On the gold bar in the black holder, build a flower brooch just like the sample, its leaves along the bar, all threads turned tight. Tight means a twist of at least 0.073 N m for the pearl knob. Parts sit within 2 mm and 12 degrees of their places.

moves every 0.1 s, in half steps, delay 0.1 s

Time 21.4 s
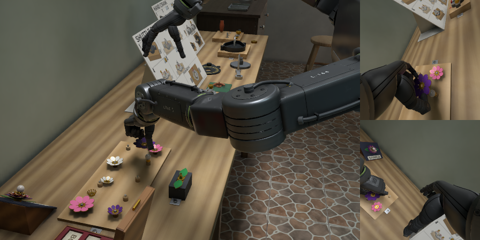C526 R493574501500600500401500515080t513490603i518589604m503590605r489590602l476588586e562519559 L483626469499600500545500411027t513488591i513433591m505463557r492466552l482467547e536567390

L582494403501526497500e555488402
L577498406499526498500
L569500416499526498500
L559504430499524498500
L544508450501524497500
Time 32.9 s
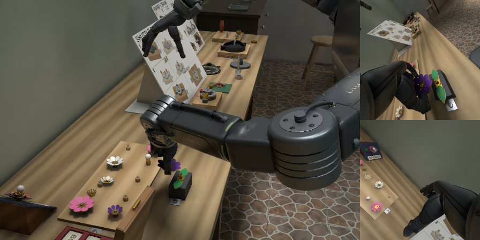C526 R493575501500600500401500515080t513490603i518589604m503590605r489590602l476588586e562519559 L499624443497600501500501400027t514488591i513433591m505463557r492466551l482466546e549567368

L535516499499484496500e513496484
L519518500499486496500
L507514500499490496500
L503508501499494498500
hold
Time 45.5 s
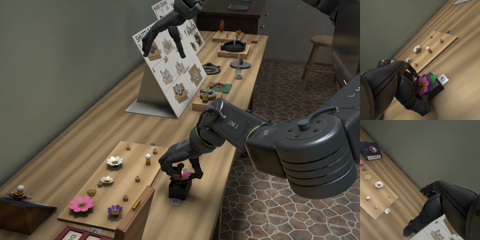C526 R493574501500600500401500515080t513490603i518589604m503590605r489590602l476588586e562519559 L505631442500600500596500472030t512490591i513431591m505464562r492466555l482466549e552569366

L502496499
L503494501
L501488502
L497478502t500499500i500501500
L481472503498500501500t501495500i501505500
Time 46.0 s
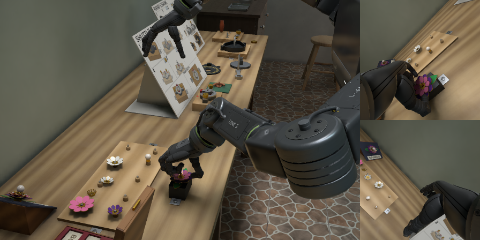C526 R493575501500600500401500515080t513490603i518589604m503590605r489590602l476588586e562519559 L505631442500600500596500472031t513491591i513430591m505464562r492466555l482467550e552568366

L458472506495502503500t500495500
L433478511493506504500
L409484514494508506500t500498499i500502499m500500499
L394492517494508506500t500499500i500501500m500499500e459494551
L387498517494508506500i500502500m500500499e456492557
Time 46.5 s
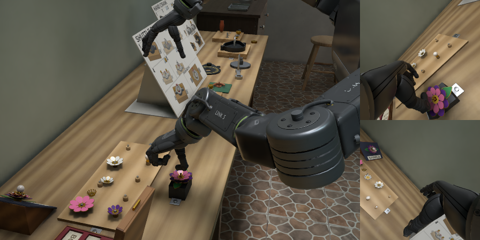C526 R493575501500600500401500515080t513490603i518589604m503590605r489590602l476588586e562519558 L492626444498600497595501469024t513486590i514435591m505464562r492466555l482467550e547566371

L384504516493508507500t500499500i500503500m500500498r500500498l501500498
L386510515494508509500t500501500i500501500m500500501r499500500l501500500
L393520515494508509500t500500499i500499501m500500501r500500501
L406528514494508509500r500500501
L430534510494508509500i500499500
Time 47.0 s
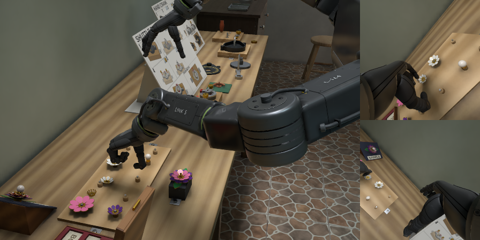C526 R493575502500600500401500515080t513490603i518589604m503590605r489590602l476588586e562519559 L468628447494600493593503463023t513486590i514437592m505463562r492466555l482467550e538567385

L457534507494508509500
L479528504496508508500t500500501
hold
L500506500
hold
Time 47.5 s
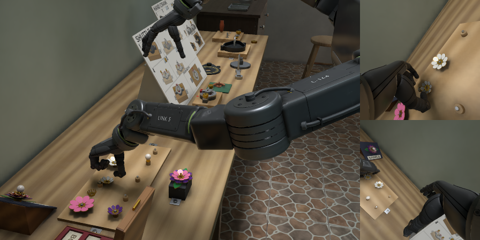C526 R493574502500600500401500515080t513490603i518589604m503590605r489590602l476588586e562519559 L460634448489599490591506458023t513486591i514436591m505463562r492466555l482467550e537570391

L502500499498500501500t500499500i500501500
Lt500497499i500503499m500500498r500500499l500500499
Lt500499500i500501500m500500501r499500500l500500501
Lt500498499i500502499m500500499r500500499l500500499
Lt500501500i500500501m500500501r500500501l500500501
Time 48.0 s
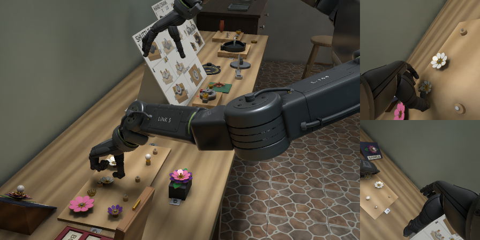C526 R493575502500600500401500515080t513490603i518589604m503590605r489590602l476588586e562519559 L460634448489599489590506458020t513484590i514438591m505463562r492466555l482467550e537570391

Lt500499500i500502500m500500499r500500499l500500499
Li500499501m500500501r500500501l500500501
hold
Li500499500
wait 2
L502506499
L502514499
L502518499498502501500
L502518499
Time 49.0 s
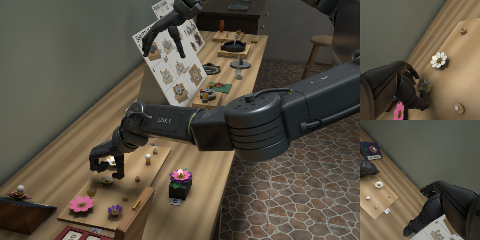C526 R493575502500600500401500515080t513490603i518589604m503590605r489590602l476588586e562519559 L460635448489599489590506458019t513483590i514438591m505463563r492466556l482467550e537570391

L503514501
L503512501t501497500i500503500
L503510501t501495500i500505500
hold
Li501505500
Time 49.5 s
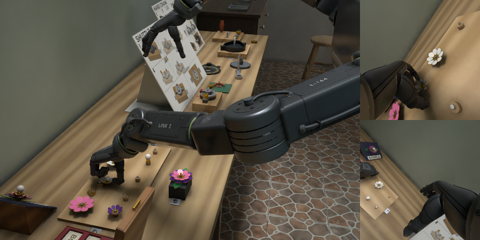C526 R493575502500600500401500515080t513490603i518589604m503590605r489590602l476588586e562519559 L460639447488599489590506457016t514481590i514440591m505463563r492466556l482467550e537572392

Lt500501500i500501500
Lt500500499i500502499m500500498r500500498l500500498
Lm500500497
Lt500498499i500503499r500500497
L503500501m500500497l501500498
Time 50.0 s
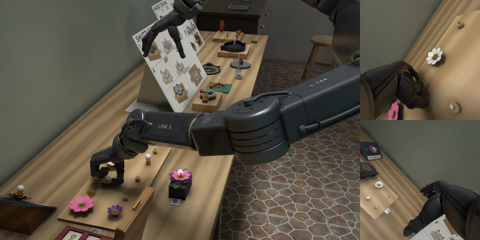C526 R493575502500600500401500515080t513490603i518589604m503590605r489590602l476588586e562519559 L459639447488599489590506457015t514480590i514442591m505463560r492466554l482467549e537572392

Lr500500498
L503498501m500500498r500499498
L503496501l500499499e496492505
L503494501
L503488501
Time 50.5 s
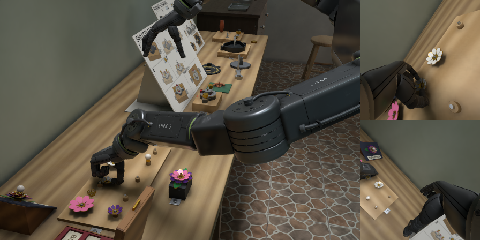C526 R493574502500600500401500515080t513490603i518589604m503590605r489590602l476588586e562519559 L460639447488599489590506457014t514479590i514442591m505463558r492466551l482467547e537572392

L503484501
L504474499502502499500
L511464498502504496500
L528456496504508495500
L555452493504510495500
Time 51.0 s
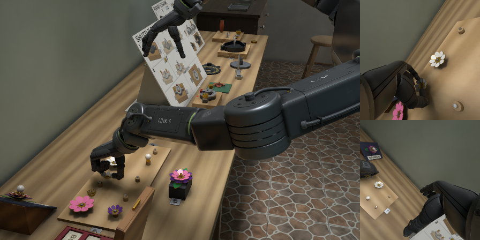C526 R493575502500600500401500515080t513490603i518589604m503590605r489590602l476588586e562519559 L460634447489599490590505456014t514479590i514442591m505463558r492466551l482466546e536570391

L580452491506512494500
L602458488506512494500
L617468485504512492500e540480423
L624476485504510492500e542482429
L624484485504510492500
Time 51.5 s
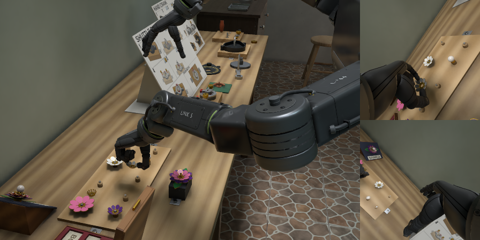C526 R493574501500600500401500515080t513490603i518589604m503590605r489590602l476588586e562519559 L479626445492599494586504449014t514479590i514442591m505463558r492466551l482466546e542565377

L620492486504512492500
L608498486504512492500
L592502490503512491500
L567508492503512491500
L541512497504512492500
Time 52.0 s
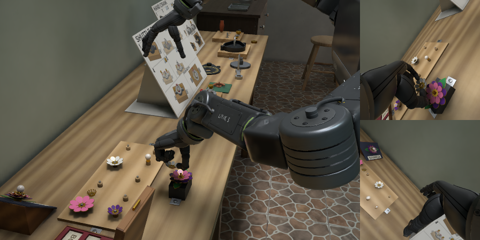C526 R493574501500600500401500515080t513490603i518589604m503590605r489590602l476588586e562519559 L501625443496600498582502442014t514479590i514442591m505463558r492466551l482466546e552564364

L521516498504510492500
L509512499
L504508499501504497500
hold
hold
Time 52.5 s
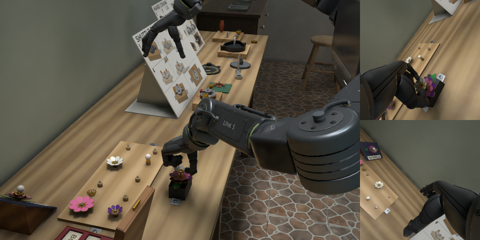C526 R493575501500600500401500515080t513490603i518589604m503590605r489590602l476588586e562519559 L505627442500600500578500438014t514479590i514442591m505463558r492466551l482466546e554564362

hold
L502500499510500493500
L502502499517500489500
L501508497515500490500
L502514499
L503516501504500499500
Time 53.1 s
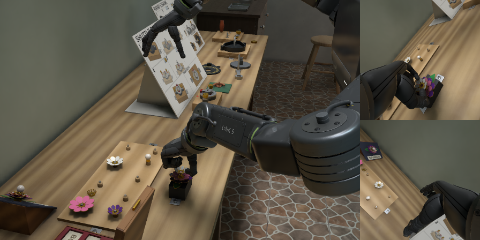C526 R493575501500600500401500515080t513490603i518589604m503590605r489590602l476588586e562519559 L505628442504600506578501438014t514479590i514442591m505463558r492466551l482466546e556564361

L501514502
L501510502
hold
L503502501
hold
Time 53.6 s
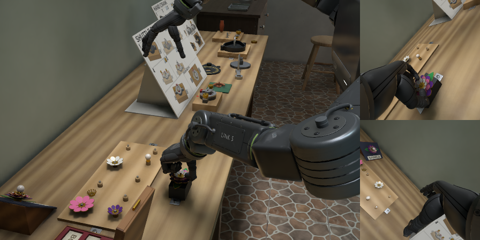C526 R493574501500600500401500515080t513490603i518589604m503590605r489590602l476588586e562519559 L505631442505600508578502438014t514479590i514442591m505463558r492466551l482466546e556565361

hold
hold
Lt501500501
hold
hold
hold
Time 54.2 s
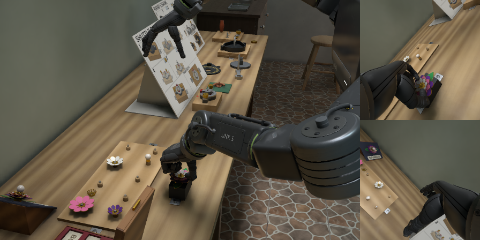C526 R493575501500600500401500515080t513490603i518589604m503590605r489590602l476588586e562519559 L505631442504600508578502438014t514480591i514442591m505463558r492466551l482466546e556565361

Lt500499500
Li500501500
Lt500501500i500499500
hold
Lt500503500i500498500
L503500501t500504500i500497500
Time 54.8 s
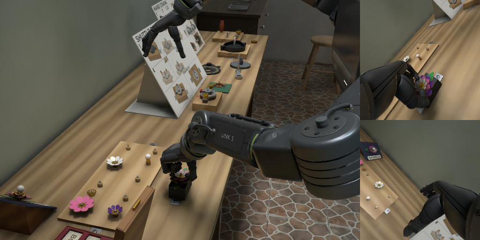C526 R493575501500600500401500515080t513490603i518589604m503590605r489590602l476588586e562519559 L505631442504600508578502438014t514480590i514442591m505463558r492466551l482466546e556565361

Lt499505501i499495500
Lt499506501i499495500
Li499495501
Lt500504501
hold
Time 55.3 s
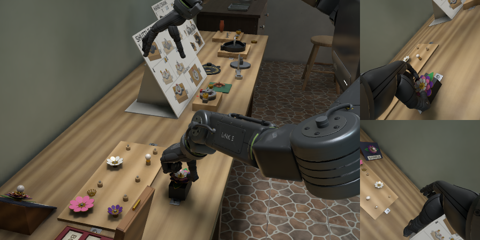C526 R493574501500600500401500515080t513490603i518589604m503590605r489590602l476588586e562519559 L505631442505600508578502438022t514485590i514437591m505463558r492466551l482466546e556565361

Lm500500505r500501504l500501504
L503500501t500498500i500502500m500500503r500500503l500501503
L503498501i500503500m500500501r500500501l500500501
L503494501m500500498r500499498l500500498
L498484501t500498500
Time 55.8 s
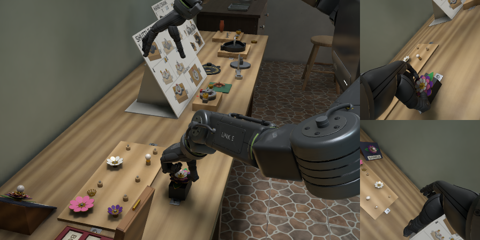C526 R493575501500600500401500515080t513490603i518589604m503590605r489590602l476588586e562519558 L505631442505600508578502437022t513485590i514437591m505463561r492466554l482467549e556565361

L493476500t500498500i500502500m500500498r500500498l500500498
L472474497498496501500e485482510
L448478494497492502500i500499500m500500504r500500502l500500501
L423482493497490502500r500500502
L406488492496490501500
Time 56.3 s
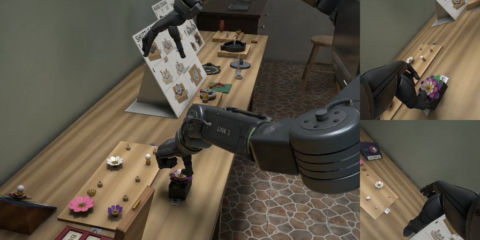C526 R493574501500600500401500515080t513490603i518589604m503590605r489590602l476588586e562519559 L501627442504600508579501439018t513482590i514440591m505464559r492466552l482467547e554563362

L398492490496488501500r500500502l500500501
L395496490495488503500l500500501
L394500488495488503500l501500501
L394504488496488505500l501500502
L394510488496488505500e456510567
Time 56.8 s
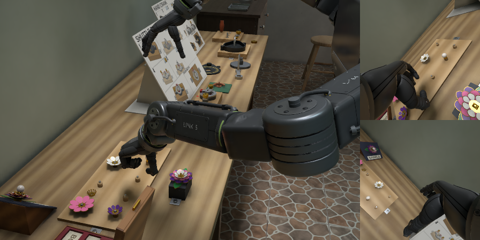C526 R493575501500600500401500515080t513490603i518589604m503590605r489590602l476588586e562519559 L480626439504600505584500445018t513482590i514438591m505463563r492466555l482467549e546562370

L397516489496488505500l500500501e456514575
L405524491493488504500e461516579
L418532492493488504500
L441534494493488504500
L465532497496488505500
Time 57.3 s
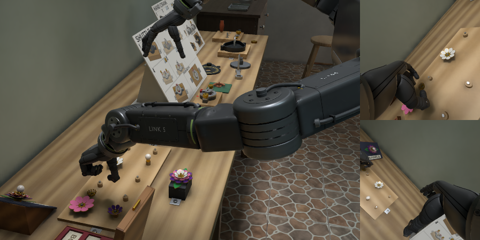C526 R493575501500600500401500515080t513490603i518589604m503590605r489590602l476588586e562519559 L458630437502600502588499452018t513482590i514438591m505463563r492466555l482467550e538565385

L484520498
L497512499
hold
Lt500498500i500502500
Lm500500499
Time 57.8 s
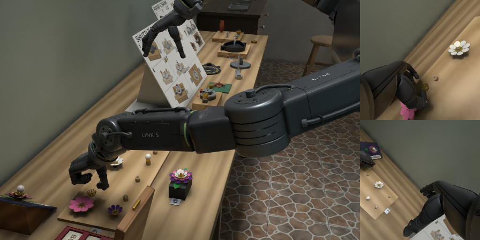C526 R493574501500600500401500515080t513490603i518589604m503590605r489590602l476588586e562518559 L453634436500600501590500457018t513482590i514438591m505463563r492466555l482467550e536568390

Li500501500m500500499
Li500501500
Lt500498500i500502500m500500498r500500498l500500498
Lt500501500i500501500m500500501r500501500l501500500
Lt501501500m500500501l501500500
Ll500500501
Lr500500501
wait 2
L500506500
L499512498497500499500
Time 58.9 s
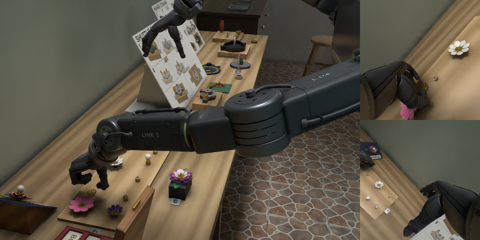C526 R493575501500600500401500515080t513490603i518589604m503590605r489590602l476588586e562519559 L453634436500600500590500457016t514481590i514441591m505463562r492466556l482467550e536568390

L499518498
L501516497
L502516499
L503512501t500497500i500502500
L503510501t500495500i500504500
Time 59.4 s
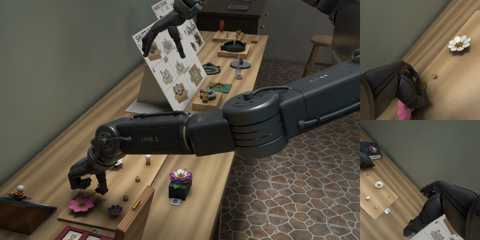C526 R493575502500600500401500515080t513490603i518589604m503590605r489590602l476588586e562519559 L452638436500600499590500457016t514481590i514441591m505463562r492466556l482467550e536570392

Li500504500
L503502501i500504500
Lt500498500i500504500
Lt500503500i500500501
Lt500500499i500502499m500500499r500500499l500500499
Lm500500497r500500498l500500498
Lt500498500i500503499r500500497
